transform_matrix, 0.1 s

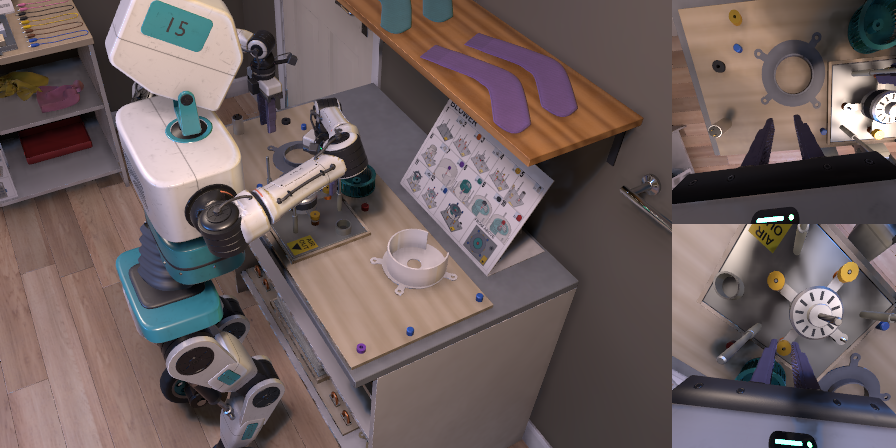R 447 83 864, 0 0 -100, -51 86 0, 26. L 379 330 946, 0 0 -100, 6 -100 0, 37. Base. Camera -227 -1247 2142, 34 64 -69, 89 -46 0
right matrix: -0.862 -0.507 -0.004 0.447 -0.507 0.862 0.002 0.083 0.003 0.004 -1.000 0.864; gripper: 0.026
left matrix: 0.998 0.056 0.005 0.379 0.056 -0.998 0.000 0.330 0.005 0.001 -1.000 0.946; gripper: 0.037
base: 0.000 0.000 0.000

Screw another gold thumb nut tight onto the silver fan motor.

right matrix: -0.998 -0.060 -0.003 0.449 -0.060 0.998 0.004 0.083 0.003 0.004 -1.000 0.861; gripper: 0.000
left matrix: 0.998 0.056 0.004 0.380 0.056 -0.998 -0.001 0.330 0.004 0.001 -1.000 0.946
